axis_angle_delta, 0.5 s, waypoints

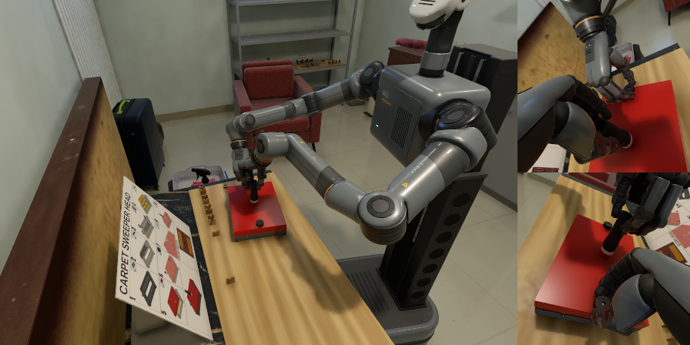R 558 -164 77, -20 4 -98, 22 97 0, 17, tips 17 27 123, 25 60 124, 6 61 123, -14 43 56. L 553 -52 152, -1 1 -100, -56 83 1, 26, tips 17 -25 123, 25 -69 125, 6 -68 124, -13 -40 65. Base. Camera 633 766 748, -10 -82 -56, -99 13 -3

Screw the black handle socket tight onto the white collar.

right position: 0.0 0.0 0.0; rotation: -0.06 0.36 0.93 0.1; gripper: 0.2; thumb: 0.1 1.0 -0.2; index: 0.0 -0.3 -0.1; middle: 0.0 -0.6 -0.2; ring: 0.0 0.0 0.0
left position: 0.2 -0.2 0.0; rotation: 0.00 -0.01 1.00 61.8; gripper: 1.8; thumb: 0.0 -0.4 0.0; index: 0.0 0.5 0.0; middle: 0.0 0.4 0.0; ring: 0.0 0.0 0.2
base: 0.0 0.0 0.0
